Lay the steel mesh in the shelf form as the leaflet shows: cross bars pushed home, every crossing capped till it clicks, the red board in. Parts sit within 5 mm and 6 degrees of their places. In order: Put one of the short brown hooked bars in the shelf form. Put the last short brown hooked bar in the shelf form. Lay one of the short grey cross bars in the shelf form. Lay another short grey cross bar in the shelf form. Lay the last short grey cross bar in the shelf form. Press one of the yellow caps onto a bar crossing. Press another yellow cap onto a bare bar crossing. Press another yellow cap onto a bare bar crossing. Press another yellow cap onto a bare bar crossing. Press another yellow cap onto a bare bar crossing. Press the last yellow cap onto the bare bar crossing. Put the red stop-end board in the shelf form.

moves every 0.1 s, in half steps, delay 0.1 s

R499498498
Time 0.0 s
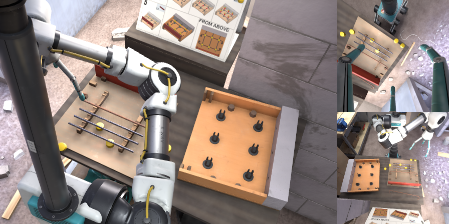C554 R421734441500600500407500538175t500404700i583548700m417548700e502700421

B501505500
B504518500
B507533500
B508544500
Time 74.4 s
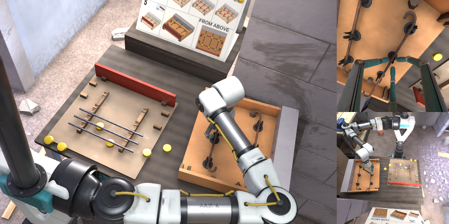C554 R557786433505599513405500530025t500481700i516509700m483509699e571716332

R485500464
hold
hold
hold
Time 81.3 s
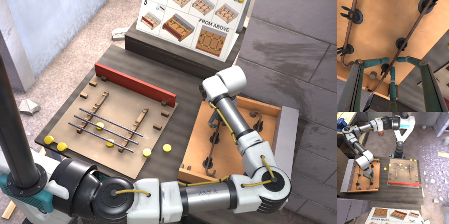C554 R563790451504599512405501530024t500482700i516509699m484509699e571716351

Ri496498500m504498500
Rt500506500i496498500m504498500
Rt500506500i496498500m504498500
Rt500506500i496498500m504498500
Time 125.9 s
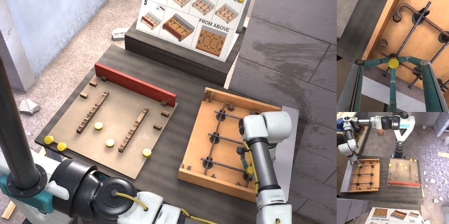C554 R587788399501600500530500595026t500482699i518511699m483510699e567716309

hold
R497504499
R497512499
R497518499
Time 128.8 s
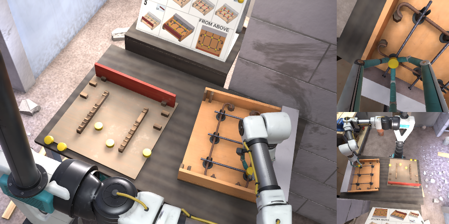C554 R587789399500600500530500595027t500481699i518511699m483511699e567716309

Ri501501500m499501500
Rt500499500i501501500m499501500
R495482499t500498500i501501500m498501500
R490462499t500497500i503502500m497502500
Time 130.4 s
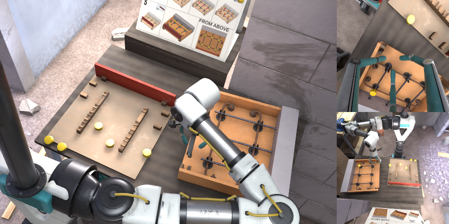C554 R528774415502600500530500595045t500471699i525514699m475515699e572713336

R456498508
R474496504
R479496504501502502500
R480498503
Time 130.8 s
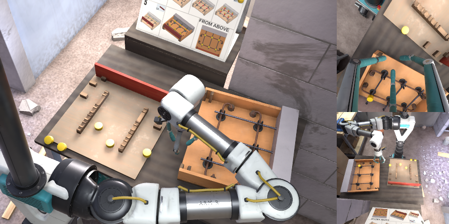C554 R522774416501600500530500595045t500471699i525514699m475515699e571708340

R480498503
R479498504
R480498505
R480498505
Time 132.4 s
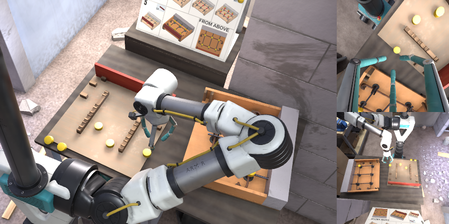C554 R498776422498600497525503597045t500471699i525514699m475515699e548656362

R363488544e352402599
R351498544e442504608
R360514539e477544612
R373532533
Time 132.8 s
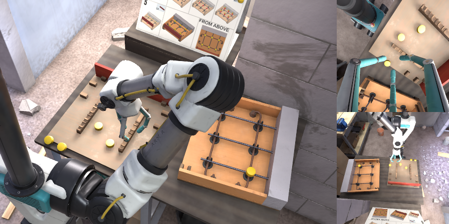C554 R475775429502600500531500595045t500471699i525514699m475515699e527645380

R398556525
R428578516
R460582508
R482570501e475528551
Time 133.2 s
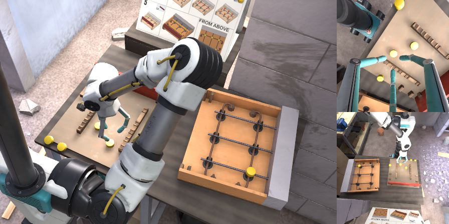C554 R461787432501600500531500595045t500471699i525514699m475515699e517651397

R495546499e486518527
R496522498
hold
hold
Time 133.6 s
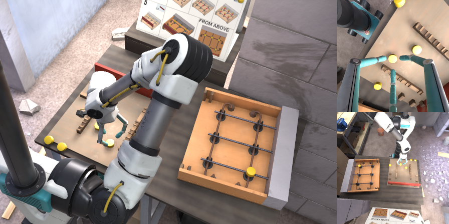C554 R461793433500600500531500595045t500471699i525514699m475515699e514653401

hold
R499510498
R499522498
R498536497
R498542497e509536530
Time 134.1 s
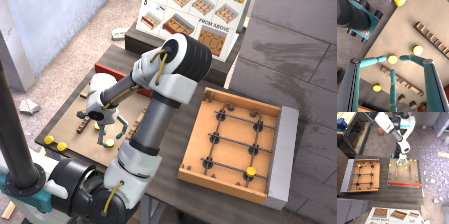C554 R461796432500600500531500595045t500471699i525514699m475515699e514654403

R498538497e521542527
R497528499t500503500i498499500m502498500e529542520
R498518501t500505500i496498500m504497500e529536513
Rt500505500i496498500e527530507
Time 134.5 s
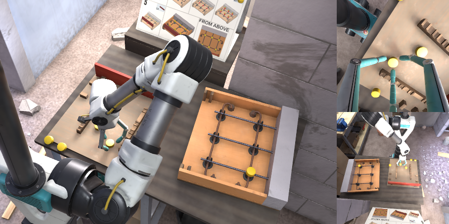C554 R461802432500600500531500595040t500474699i523513699m477513699e517661407

R497502499t500505500i496498500m504498500
Rt500505500i496498500m504498500
Rt500505500i496498500m504498500
Rt500505500i496498500m504498500
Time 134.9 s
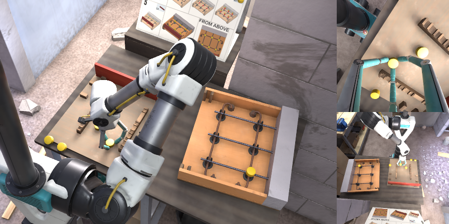C554 R461802432500600500531500595029t500480700i519511700m481511700e519663407

Rt500502499i497498499m503498499
Rt500505498i492495497m508495497
Rt500509496i487492495m513492495
Rt500511497i486492495m514492495
R499500498
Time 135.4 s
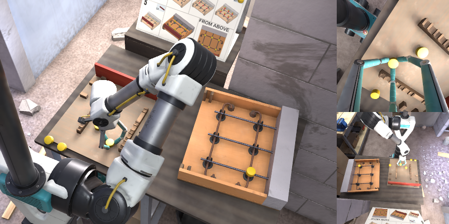C554 R461802432500600500531500595027t500482699i518510699m482510699e519663407

hold
Rt500509497m514493495
hold
hold
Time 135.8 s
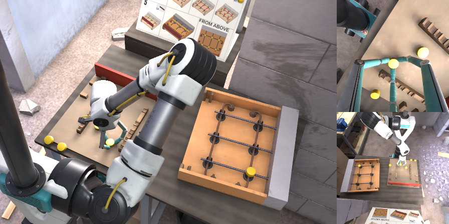C554 R461803432500600500531500595026t500482699i518511699m482510699e519663407

R497478499
R499452498
R502418499
R510396497
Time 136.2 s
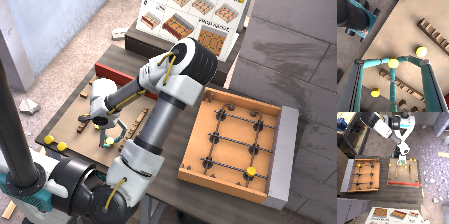C554 R461798432500600500531500595026t500482698i518510699m483510699e520659403

R533392496e549456414
R564402494e569470402
R601430493e587492396
R630460491e613530394
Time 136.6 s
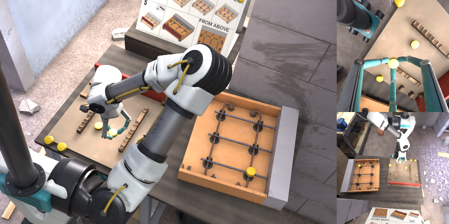C554 R468781432500600501531499595026t500482698i518510699m483510699e531653387

R648482490e643584392
R655494490e651622387
R659498488499500498500e638642384
R659500488e605628385
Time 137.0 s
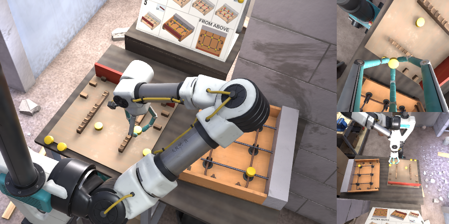C554 R493777431499600500530500595026t500482698i518510699m483510699e555670368

R659500488e580616386
R658498491e557594393
R658498491t500508498i485493495m515494495e543590401
R660498490e530578411
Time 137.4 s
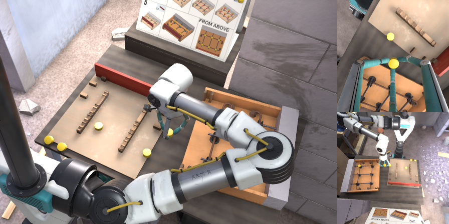C554 R521778429499600500530500595026t500482698i518510699m483510699e567688349

R659500488
R659498488
R657498489
R657496489
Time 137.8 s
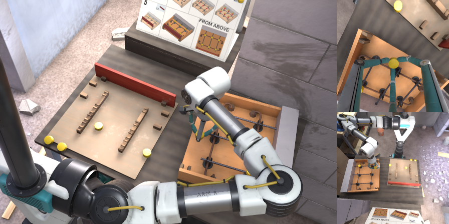C554 R548778428499600500530500595026t500482699i518510699m483510699e570698338

R658496491e502516476
R657498489
R653502489e503520498
R641510489e503520505
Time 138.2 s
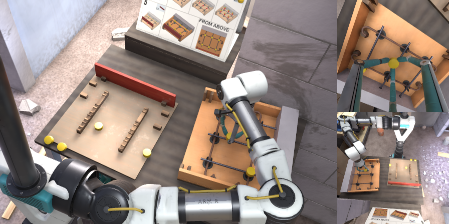C554 R576778426499600500530500595026t500482699i518510699m483510699e570701334

R607522491
R571526494m515495495
R533520496
R512508497
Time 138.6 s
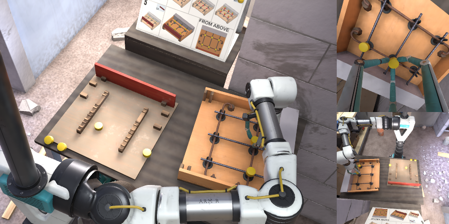C554 R594782425499600500530500595026t500483699i518510699m483510699e571703336

hold
hold
hold
hold
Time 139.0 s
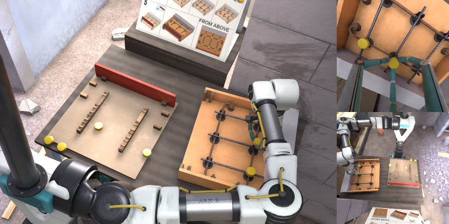C554 R595783425500600500530500595026t500483698i518510699m483510699e571703336

hold
R496494500
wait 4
R496502498
R496506498
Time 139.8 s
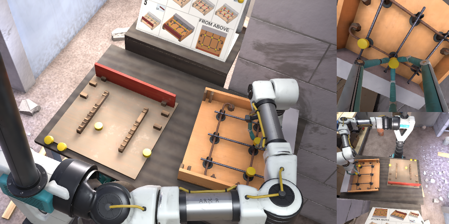C554 R595782425500600500530500595026t500483698i518510699m483510699e571703336

R498512497t500507498i484494495m516495495
R498516497
R497520499
R497520499
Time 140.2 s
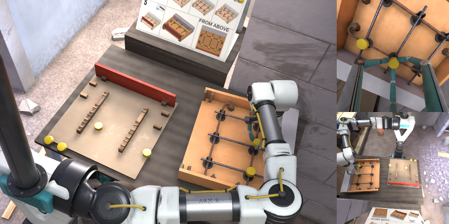C554 R595785425500600500530500595026t500483698i518511699m483510699e571704336

R497516499
R497512499
hold
hold
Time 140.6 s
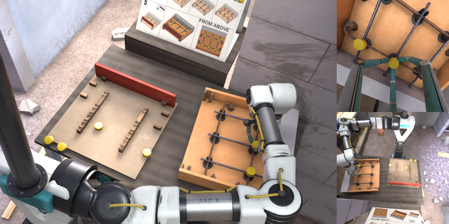C554 R595788425500600500531500595026t500483698i518511699m483510699e571705336

hold
hold
R496504498
R496512498
R496518498
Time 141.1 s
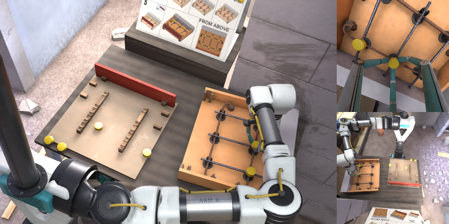C554 R595789425500600500530500595026t500483698i518511699m483510699e571705336

R497518499
R499518498
Rt500506499m516496496
R496508498
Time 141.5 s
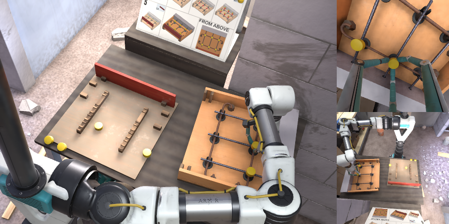C554 R595790425501600501530499595026t500482698i518510699m483510698e571705336

R496502498
R496494498
R496490498
hold
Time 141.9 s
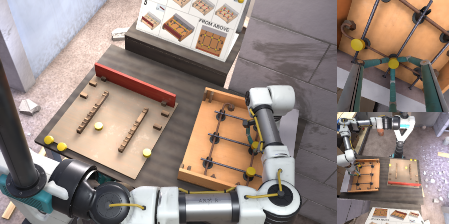C554 R595790425500600500530500595026t500482699i518510699m483510699e571705336

R496492498
hold
hold
R497494499t500503499i492497498m508498498
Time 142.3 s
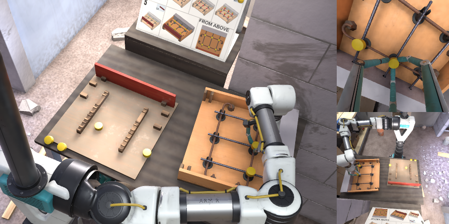C554 R595789425500600500531500595026t500482699i518511699m483510699e571705336

R497496499t500499500i500499500m500499500
Ri501500500m499500500
R496492500t500498500i501501500m499501500
R493476500t500498500i501501500m499502500
R487454501t500497500i502502500m498502500
R464432503t500492500i506503500m494504500e497480499
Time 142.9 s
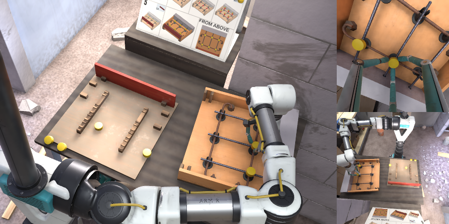C554 R595787425500600500531500595032t500479699i520512700m480512700e571705336

R438422510i504502500m495503500
R403434517500502500500t500495500
R375456522m499500500
R357478523498504501500e498484520
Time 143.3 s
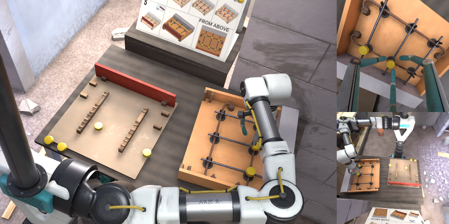C554 R583776428500600501531499595045t500471699i525514700m475515700e570701336

R351490525e498482527
R347494525e496474535
R347496525500502500500
R347496525
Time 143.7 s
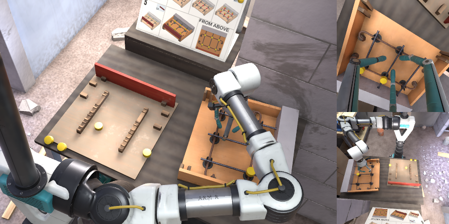C554 R558774432501600500532500595045t500471699i525514700m475515700e570697342

R347498525501504502500
R347498525e485470572
R347498525e480462578
R348498527499502503500e474462588
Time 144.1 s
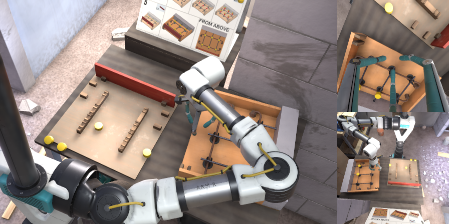C554 R533774436501600500534500594045t500471699i525514700m475515700e567691354

R347498525e467460592
R347498525499502503500
R347498525501502502500
R347498525501504502500
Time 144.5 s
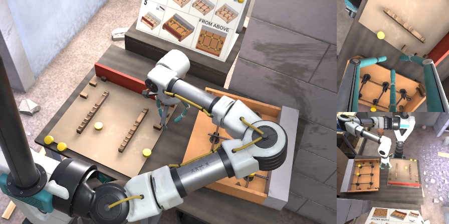C554 R507774441501600500535500594045t500471699i525514700m475515700e560683372

R347498525e434470608
R347498525e424468607
R345498526501502502500
R347500525
